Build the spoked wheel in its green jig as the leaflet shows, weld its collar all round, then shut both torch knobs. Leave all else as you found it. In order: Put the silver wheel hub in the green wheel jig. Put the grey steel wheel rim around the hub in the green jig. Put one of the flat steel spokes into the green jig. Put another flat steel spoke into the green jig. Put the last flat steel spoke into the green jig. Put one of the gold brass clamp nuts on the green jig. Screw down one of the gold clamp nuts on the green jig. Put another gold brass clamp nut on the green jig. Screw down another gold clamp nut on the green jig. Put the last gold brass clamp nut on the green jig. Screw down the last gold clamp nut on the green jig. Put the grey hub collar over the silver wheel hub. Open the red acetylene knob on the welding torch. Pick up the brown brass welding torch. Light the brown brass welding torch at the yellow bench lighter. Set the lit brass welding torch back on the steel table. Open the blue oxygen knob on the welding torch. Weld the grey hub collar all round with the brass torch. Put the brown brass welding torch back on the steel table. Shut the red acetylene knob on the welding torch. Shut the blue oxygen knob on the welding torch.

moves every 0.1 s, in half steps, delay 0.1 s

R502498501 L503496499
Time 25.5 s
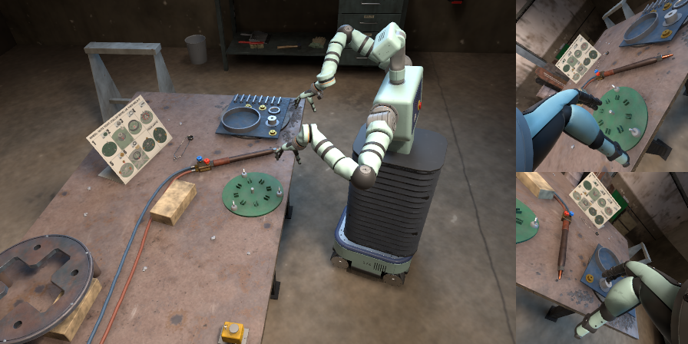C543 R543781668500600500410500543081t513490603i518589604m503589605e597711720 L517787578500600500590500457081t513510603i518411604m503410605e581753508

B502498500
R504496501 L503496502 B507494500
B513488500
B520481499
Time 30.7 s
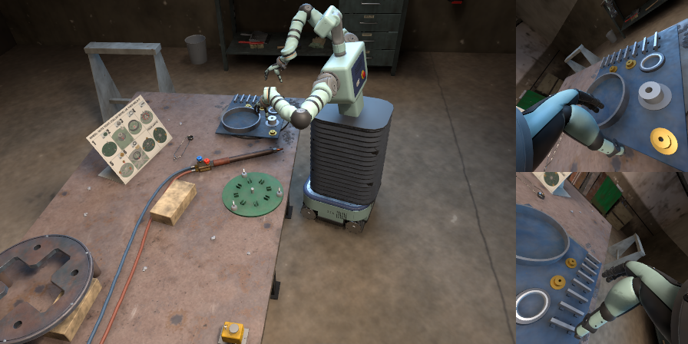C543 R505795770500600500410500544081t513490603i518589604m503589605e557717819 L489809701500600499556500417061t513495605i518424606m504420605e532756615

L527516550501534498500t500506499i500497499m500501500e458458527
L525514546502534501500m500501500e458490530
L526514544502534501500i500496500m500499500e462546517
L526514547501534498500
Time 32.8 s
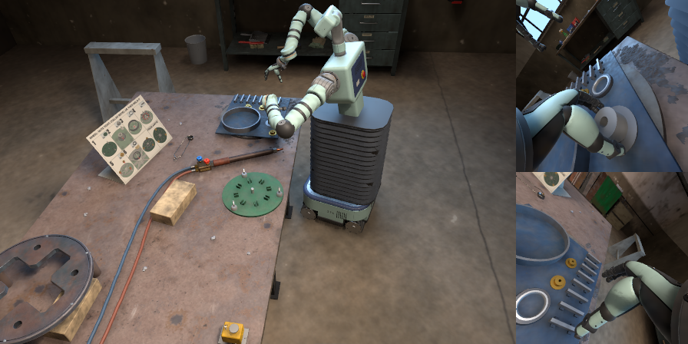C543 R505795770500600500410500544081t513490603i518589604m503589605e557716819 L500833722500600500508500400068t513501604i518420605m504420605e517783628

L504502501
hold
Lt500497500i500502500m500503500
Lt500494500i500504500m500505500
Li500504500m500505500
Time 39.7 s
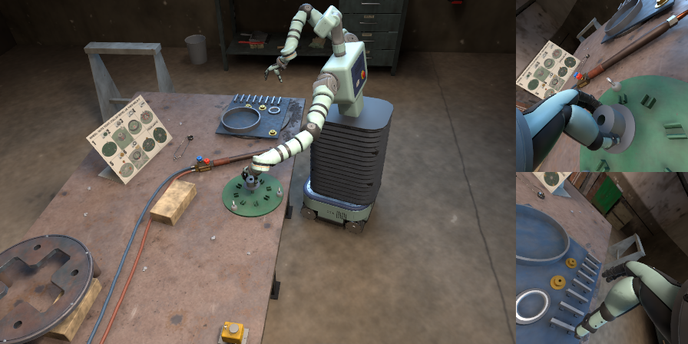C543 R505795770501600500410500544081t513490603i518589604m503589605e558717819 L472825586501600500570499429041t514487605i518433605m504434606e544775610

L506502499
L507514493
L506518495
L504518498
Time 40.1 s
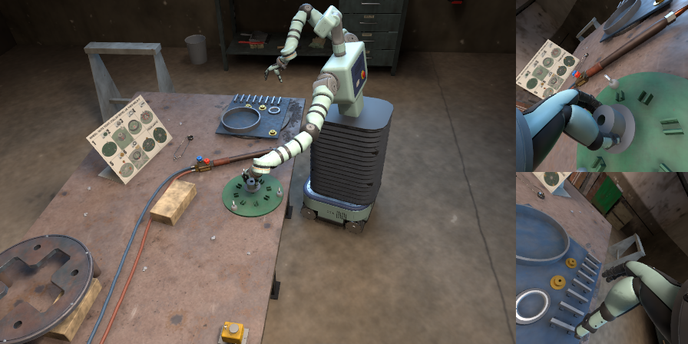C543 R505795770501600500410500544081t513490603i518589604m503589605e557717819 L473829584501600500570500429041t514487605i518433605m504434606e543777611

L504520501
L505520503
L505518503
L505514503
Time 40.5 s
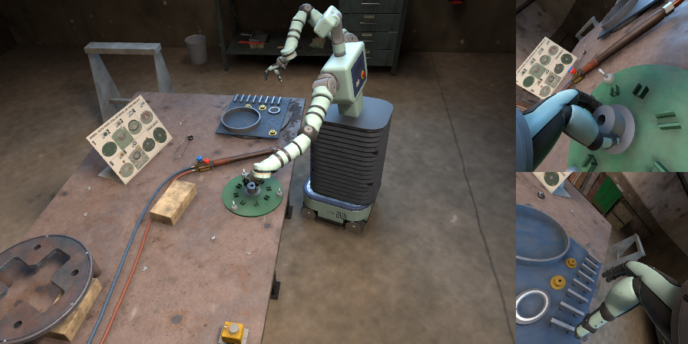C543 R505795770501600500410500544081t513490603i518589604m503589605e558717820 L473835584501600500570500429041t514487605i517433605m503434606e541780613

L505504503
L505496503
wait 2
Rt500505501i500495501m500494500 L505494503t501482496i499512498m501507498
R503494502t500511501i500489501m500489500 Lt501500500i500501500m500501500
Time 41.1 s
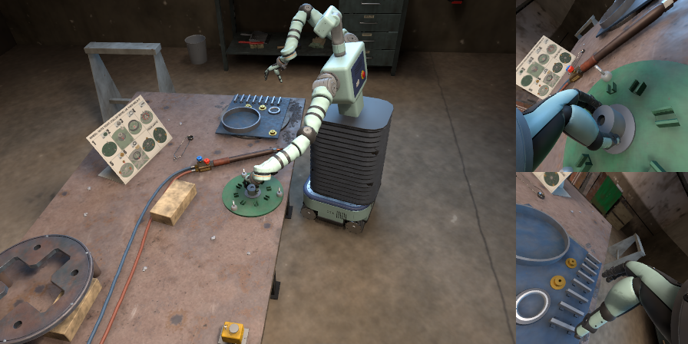C543 R505795770501600500410500544081t513490603i518589604m503589605e558717820 L473837584501600500570500429041t514487605i517433605m503434606e540781613

Ri500488501m500488500 Lt500501500i500499500m500499500
R504496501t500513500i500488500m500488500 L504490501t500501500i500498500m500498500
Rt500511500i500489500m500488500 L504466501t500501500i500498500m500498500
Rt500512500i500489500m500488500 L503440507t500493499i500504500m500503499
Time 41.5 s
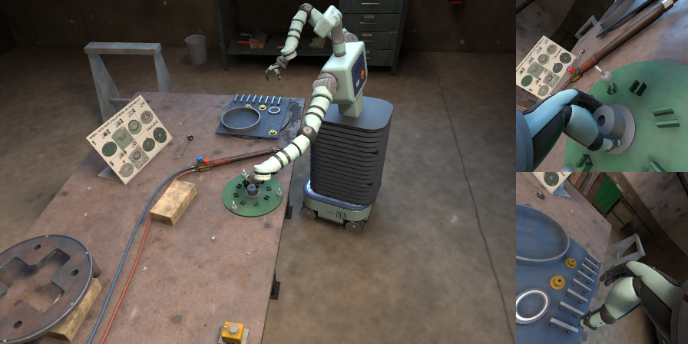C543 R505795770501600500410500544059t513503605i518574606m503575605e558716819 L473836584501600500570500429046t513490605i517430605m503432606e541780613

Rt500513500i500489500m500488500 L498422525502506501500t501479496i500513498m500508498
Rt500512500i500489500m500489500 L490418547502512501500t502468491i500520496m501512497
Rt500507499i500495499m500498499 L483438571500522500500t502468489i500521495m501513497
Rt500499500i500498500m500498500 L478462594500530500500t499507502i500498501m500501501
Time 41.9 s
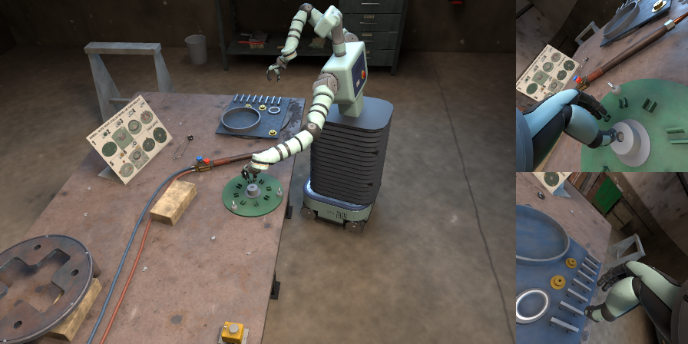C543 R505795770500600500410500544032t513517605i518561606m503561605e558717819 L471820591501600500565500424012t514468600i517445603m504441603e545773609

Rt500502500i500498500m500498500 L474478603503534499500t498511505i500496502m500499501e484490506
Rt501509499i500493499m500495500 L472488605503536499500t498520507i500492503m499497502
Rt500501500i500498500m500498500 L472492605502536501500
Rt500505499i500496499m500498499 L474492606502534501500i500498501m500500501
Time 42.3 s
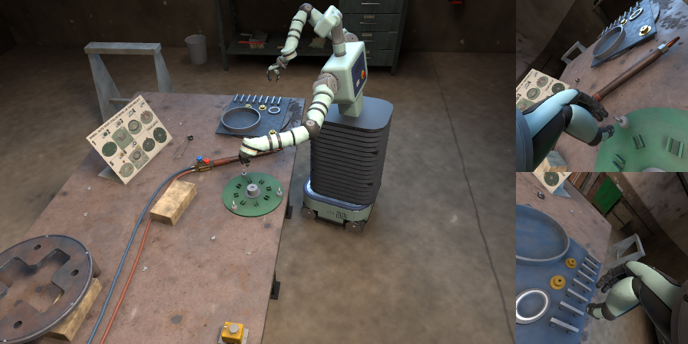C543 R505795770501600500410500544024t513522604i518557605m504559605e558716819 L464816613501600500543499410021t513476604i518443605m503441604e541772611

Rt499498500i500503500m500500501 L474492606502534501500
Ri500502500m500500501 L472492605502536501500
Rt500498501m500500501 L472492605502536501500
L472492605502534501500
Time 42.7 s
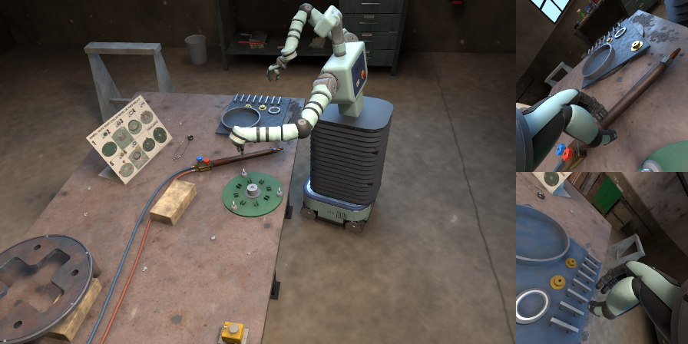C543 R505795770500600500410500544025t513521604i518558605m503559606e558716819 L458816637501600499518499402026t513480604i518441605m504441605e530772616

L471490606503534502500
L471490606503536502500
L472492605502536501500
L472492605502534501500
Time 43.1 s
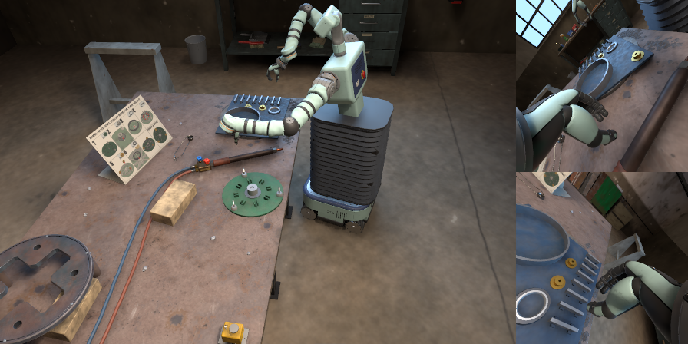C543 R505795770500600500410500544026t513520605i518558605m504558606e558716819 L451815660501600500491500400026t513480604i518441605m504441605e516776627

L472492605502534501500
L472492605501534503500
L474490603501532503500
L477490598501532503500
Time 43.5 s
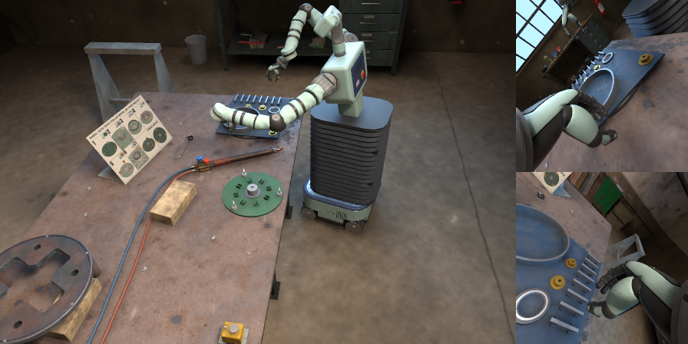C543 R505795770501600500410500544026t513520605i518558605m504558606e558716819 L445814683501600500465501406026t513480604i518441605m504441605e501778645

L480492586501528503500
L483494571499522502500
L487494554499518502500
L492494543502514501500
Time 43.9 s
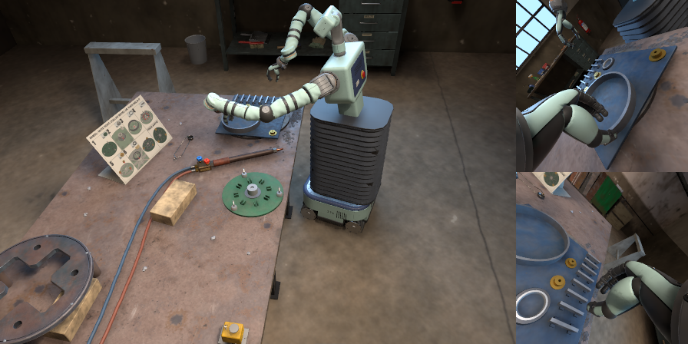C543 R505795770501600500410500544026t513520605i518558605m504558606e558716819 L440814701501600500447500415026t513480604i518441605m504441605e493777663

L495494533502508501500
L498494525499504502500
L500494514
hold
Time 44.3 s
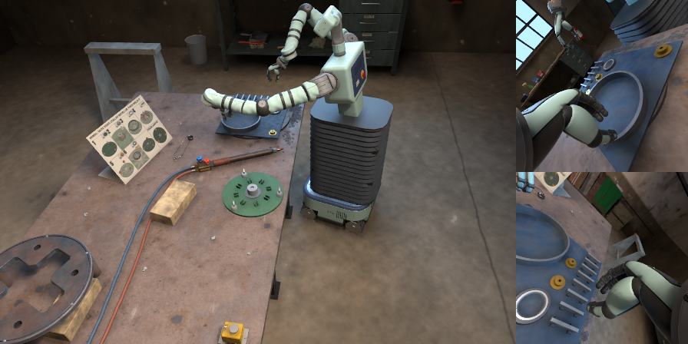C543 R505795770500600500410500544026t513520605i518558605m504558606e558716819 L438813708501600500442500419026t513480604i518441605m504441605e491775670

hold
L504496501
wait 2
R503496502
R505494503 L504498498
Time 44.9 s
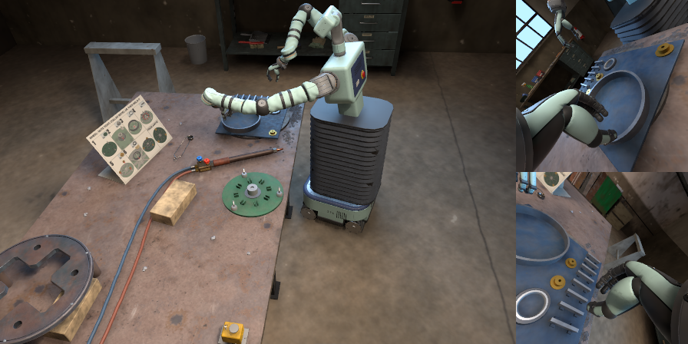C543 R505795770501600500410500544026t513520605i518558605m504558606e558716819 L438813708500600500442500419026t513480604i518441605m504441605e491775669

hold
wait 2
R503498499
R505502496497502498500
R508508491490506493500e494510501
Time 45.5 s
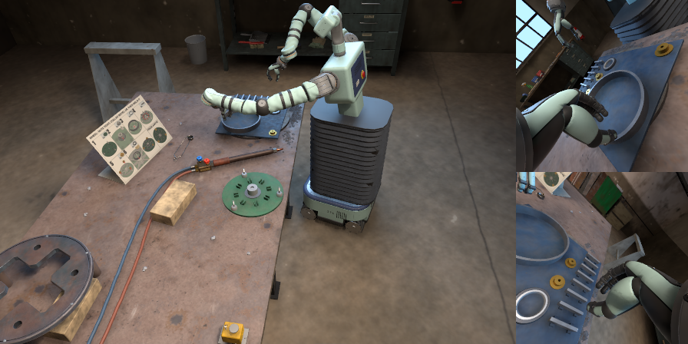C543 R506794770501600500410501544026t513520605i518558605m504558606e558716819 L438814707500600500442500419026t513480604i518441605m504441605e491775669

R513514485482510490500e494510501
R519520476476514486500e492514502
R522522467470518480500e489518502
R526524458464522475500e488522504
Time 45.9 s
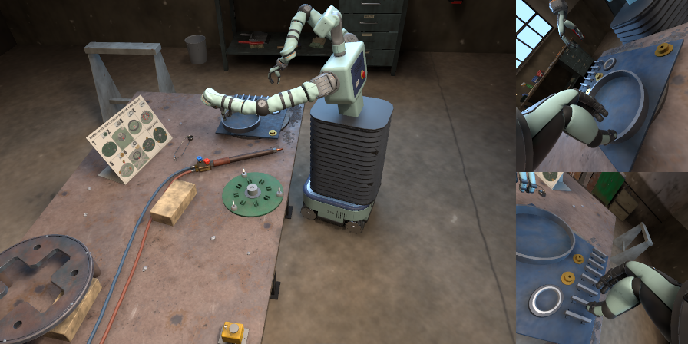C543 R509799765510598484415516551026t513520605i518558605m504558606e556719819 L438813707500600500442500419026t513480604i518441605m504441605e491775669

R529524450459528472500e486526503
R529522440452536467500e485530504
R527516429445542463500e483534503
R522504421440550460500e484538506
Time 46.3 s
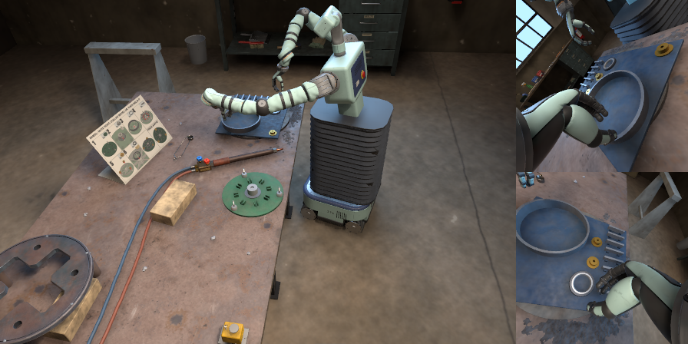C543 R515804751522583449437552557026t513520605i518558605m504558606e553724819 L438814707500600500442500419026t513480604i518441605m504441605e491776669

R515492418438558456500e482542505
R503484417436566449500e484544506
R485474419433574445500e482550502
R466464426432580439500e483550500
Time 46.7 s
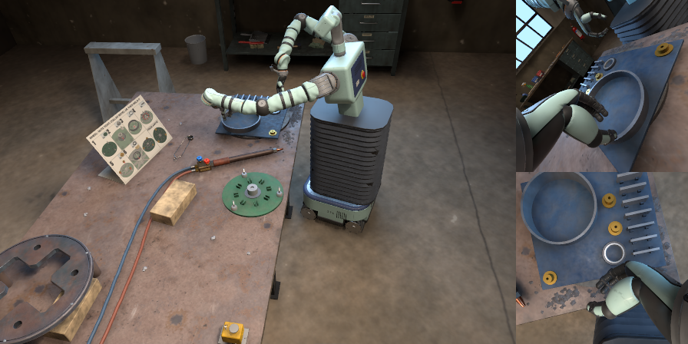C543 R516801731511542410488591541026t513520605i518559605m504558606e549733819 L438814707500600500442500419026t513480604i518441605m504441605e491776669

R448462438433586435500e485556504
R433458452435590429500e487560505
R429444459429588420500e488564507
R430430467422582416500e489570505
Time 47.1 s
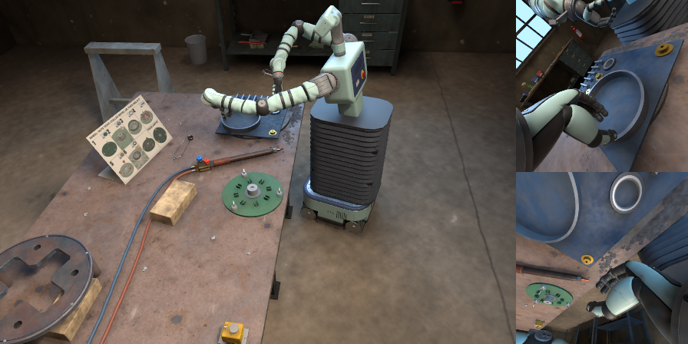C543 R501791718457502410546586480026t513520605i518559605m504558606e546744819 L438814707500600500442500419026t513480604i518441605m504441605e491776669

R419426484420582414500e492574504
R394428510423584418500
R383446537425586418500
R393478558431584412500e496576488
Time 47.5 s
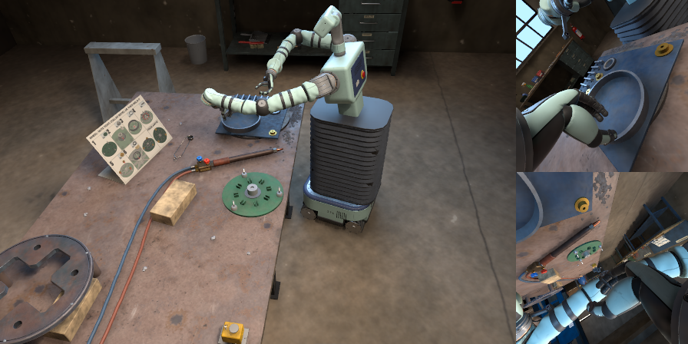C543 R474775720408509461539509409026t513520605i518559605m504558606e544757818 L438814707500600500442500419026t513480604i518441605m504441605e491776669

R415512568436576406500e499578487
R444540568441566402500e503574485
R472558559446554398500e504570483
R501566544449542397500e507562483
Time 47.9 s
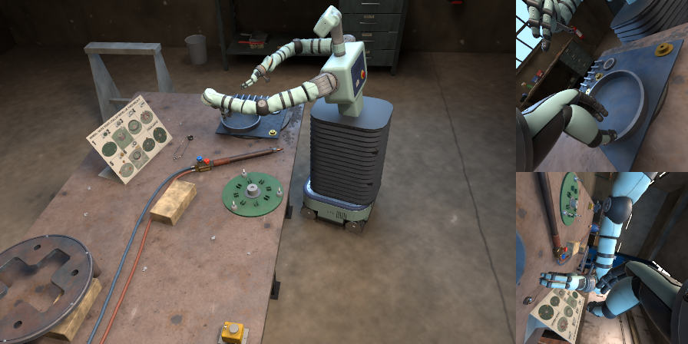C543 R461783733421560490483462409026t513520605i518559605m504558606e545772816 L438813707500600500442500419026t513480604i518441605m504441605e491775669

R524566529451532401500e508556484
R540554515454520408500e508548484
R550542508458510413500e508546484
R555526504459502421500e508540484
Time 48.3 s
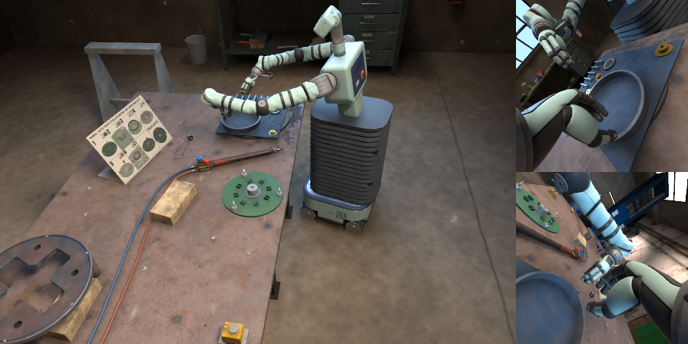C543 R468798738478593471436464433026t513520605i518559605m504558606e547784813 L438814707500600500442500419026t513480604i518441605m504441605e491776669

R552514502466496436500e508534484
R523518520502490472500e500514476
R489528541539482510500e489494470
R476528549552478523500e486482471
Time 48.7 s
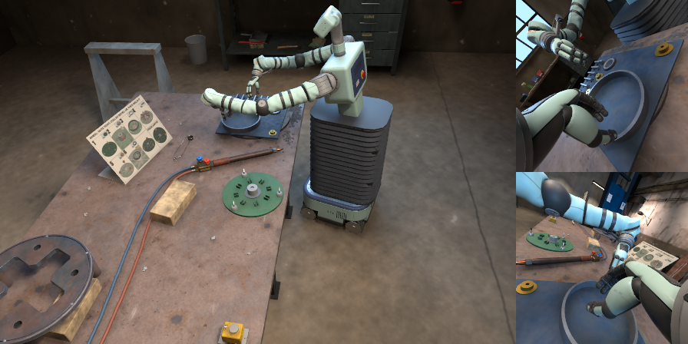C543 R476804741511592463429481432026t513520605i518559605m504558606e547787809 L438813707500600500442500419026t513480604i518441605m504441605e491776669

R477522547549480521500e486482474 L504496501
R483512539540486515500e489484478
R490506529529490510500e491488484
R496500517517494507500e495492489
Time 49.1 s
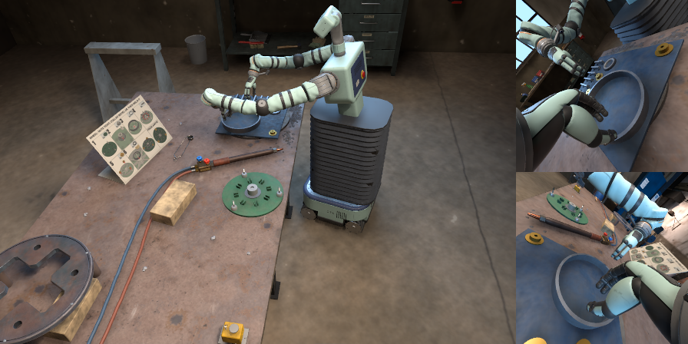C543 R471809751502600495440497420026t513520605i518559605m504558606e545785805 L438814707500600500442500419026t513480604i518441605m504441605e491776669

R500498507
R503496502
hold
hold
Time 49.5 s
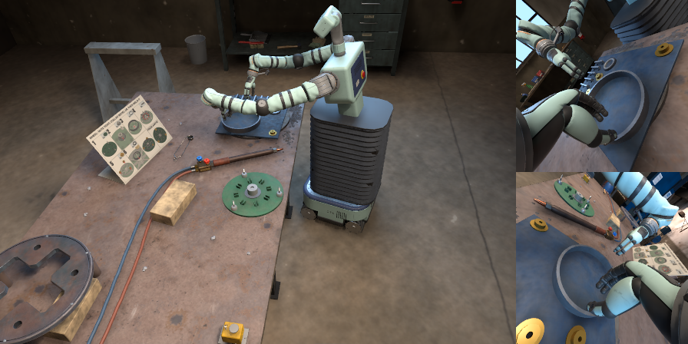C543 R470810753500600500442500419026t513520605i518559605m504558606e545785805 L438813707500600500442500419026t513480604i518441605m504441605e491776669

R502504501
R503512502
R504514501
R504510501
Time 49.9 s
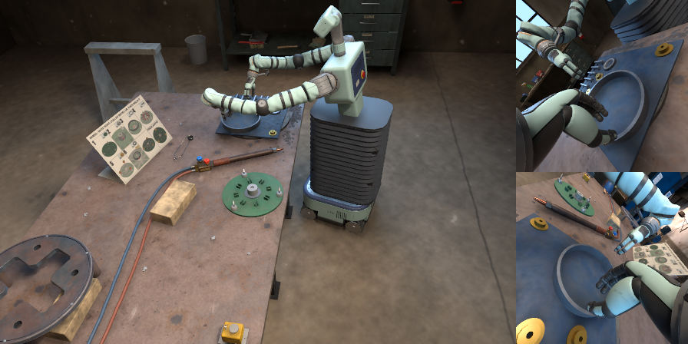C543 R470812753500600500442500419026t513520605i518559605m504558606e546786804 L438814707500600500442500419026t513480604i518441605m504441605e491776669

R504504501
hold
hold
R504518501 L504518501
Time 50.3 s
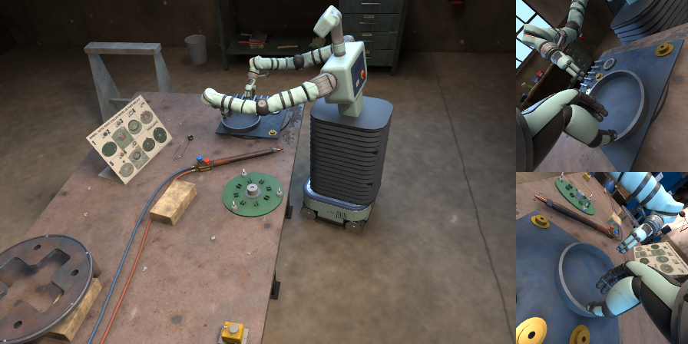C543 R470813753500600500442500419026t513520605i518559605m504558606e546787804 L438813707500600500442500419026t513480604i518441605m504441605e491776669

R506540502 L504540501502500501500
R506550502 L504548501
R503550502 L504548501
R502544501 L506542499
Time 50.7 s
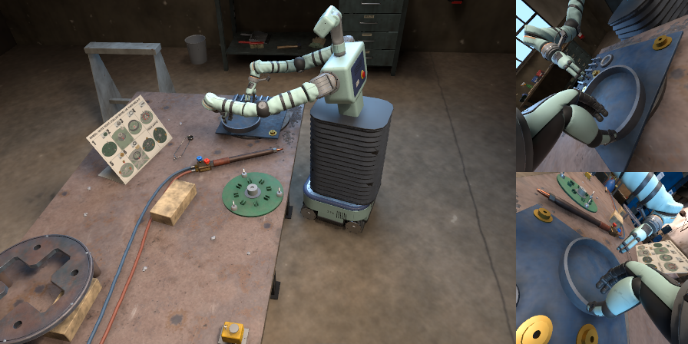C543 R471823753500600500442500419026t513520605i518559605m504558606e548792803 L438823707500600501442501419026t513480604i518441605m504441605e492781671

R503536499 L506534499
R506528499500500500500 L506526502
R504520501 L506520502
R503508502 L504510501
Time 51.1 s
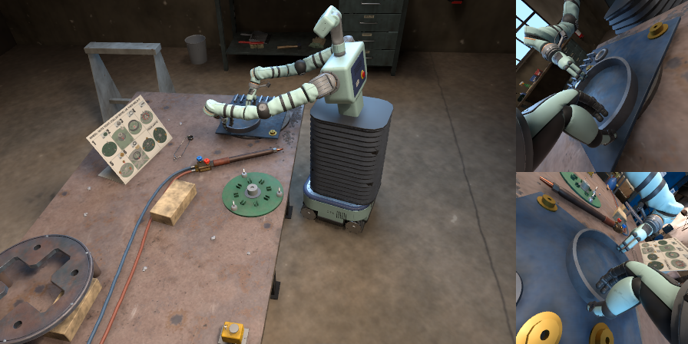C543 R471831753500600500442500419026t513520605i518559605m504558606e549795802 L438831707500600501442501419026t513480604i518441605m504441605e492783673

hold
hold
Rt500504500i500498501m500496500 Lt500497500i500503500m500503500
Rt500506500i500496501m500494500 Lt500495500i500505500m500505500
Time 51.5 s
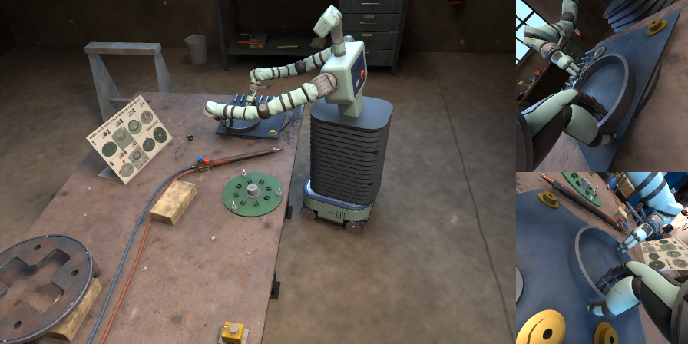C543 R471832753500600500442500419025t513521605i518558605m504558606e549795802 L438832707500600501442501419025t513479604i518442605m504442605e492783673

Ri500496500m500494499 Lt500495500i500505500m500505500
Rt500506500i500493500m500494500 Lt500495500i500505500m500505500
Rt500505500i500493500m500494500 Lt500496500i500505500m500505500
Rt500505500i500494500m500495500 Lt500496500i500505500m500505500
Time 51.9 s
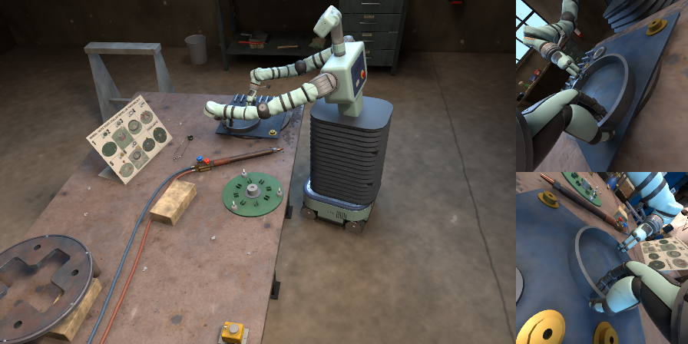C543 R471832753500600500442500419011t513528605i518552606m504550606e549795802 L438832707500600501442501419013t513474604i518448605m504448605e492783673

Rt500505500i500493500m500494500 Lt500496500i500505500m500505500
Rt500506499i500493499m500499499 Lt500496500i500506500m500505500
R504498501t500506499i500495499 Lt500496500i500501500m500500499
Rt500503500m500497499 Lt500496500m500500499
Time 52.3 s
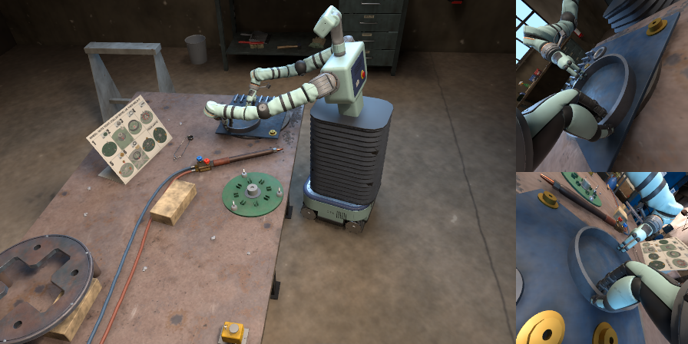C543 R471832753500600500442500419003t513532605i518547606m503548606e549795802 L438832708500600501442501419005t513469604i518452606m504451606e492783673

Rt501513495i499489495m500492497 L506496499t500496500m500499499
Rt503524488i498481491m501488495 Lt500496500
R503494502t504532481i498476487m501486493 L506494499t500495498i500506498m500502499
R503484502t504531482i498477488 L506482502t502484492i499514494m500507497
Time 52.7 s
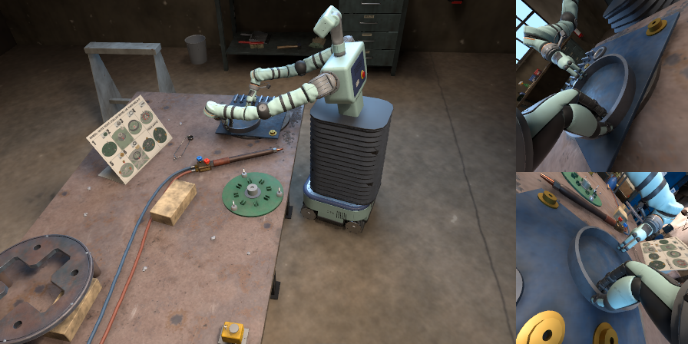C543 R471832753500600500442500419000t513534604i519546606m505547606e549795802 L438832707500600501442501419004t513466605i518451606m504450605e492783673

R504470501 L506468502t504474486i499522490m500511495
R504454501 L506456502t504471483i498523488m501511494
R506444502 L507444500i499522489
R507438500 L507438500m501510495
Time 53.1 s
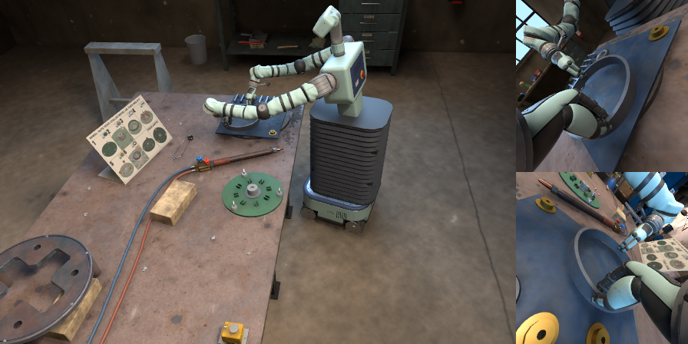C543 R470825753500600500442500419000t513534604i517546606m506546606e548792803 L438825707500600501442501419000t513465604i518453605m504452604e492781670

R506440499 L506440499
R503450502 L506448499
R503460502 L506458502
R504466501 L504464501
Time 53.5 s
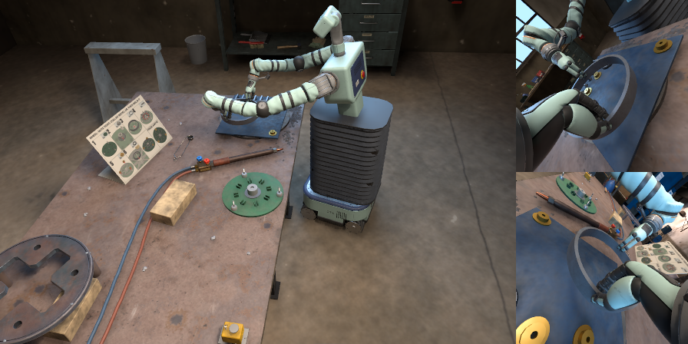C543 R470815753500600500442500419000t513534604i517546606m506546606e546788804 L438815707500600501442501419000t513465604i518453605m504452605e491777668

R506470502 L506470502
L507480500
hold
R504492501
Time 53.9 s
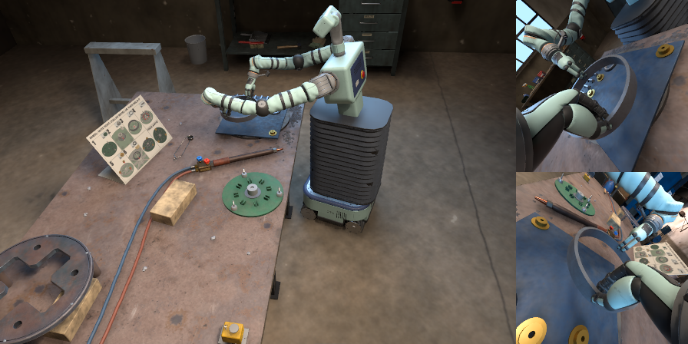C543 R471812753500600500442500419000t513534604i517546606m506546606e546786805 L438812707500600501442501419000t513465604i518453605m504452605e491776668

hold
hold
B500506506
B500516516
Rt505530482 B499527526
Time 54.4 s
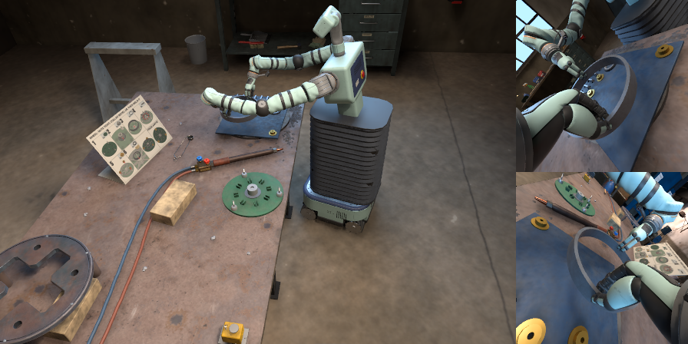C543 R470812750500600499443499418000t513534604i517546606m506546606e543786800 L438812704500600500443500418000t513465604i518453605m504452605e491776663

B498538536
B498547545
B497554553
B496559558
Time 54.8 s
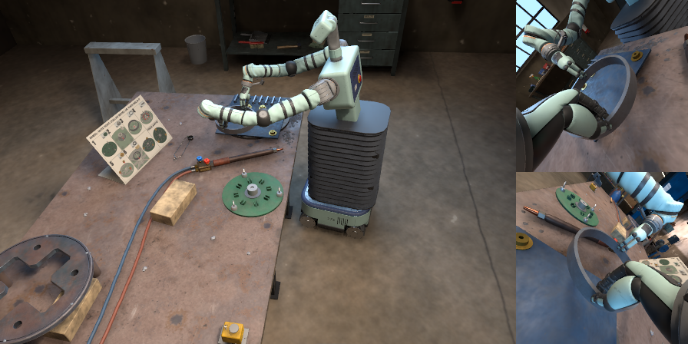C543 R461812716500600500453500412000t513534604i517546606m506546606e526786772 L434812666500600501453501412000t513465604i518453605m504452605e493776628

B496563561
B496564563
B496563562
B496560559
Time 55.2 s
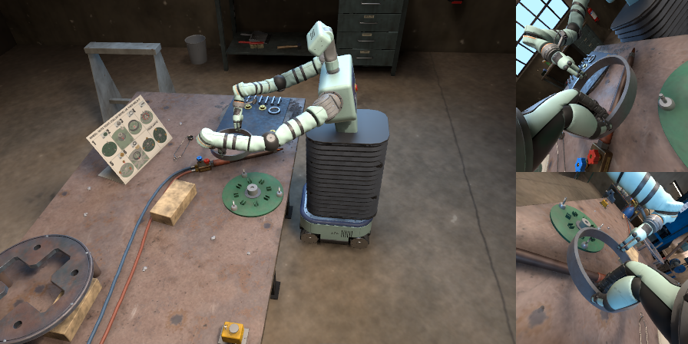C543 R456812660500600500471500404000t513534604i517546606m506546606e509786728 L439812607500600501471501404000t513465604i518453605m504452605e505776581

B497555554
B497549547
B498541539
B499530530
